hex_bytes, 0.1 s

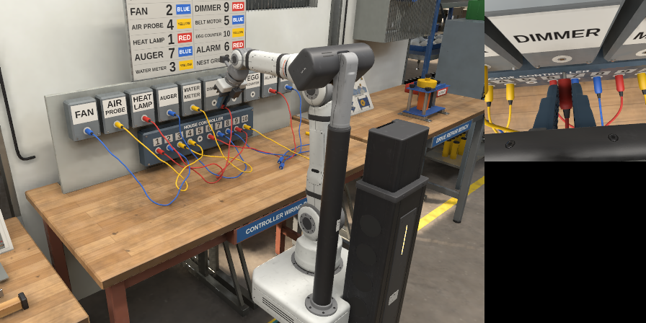R -75 441 1548, -36 83 43, 76 -1 65, 14. Base. Camera 661, 0 40 92, 100 -1 0

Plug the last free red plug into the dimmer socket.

819803801800800800FFF800800800
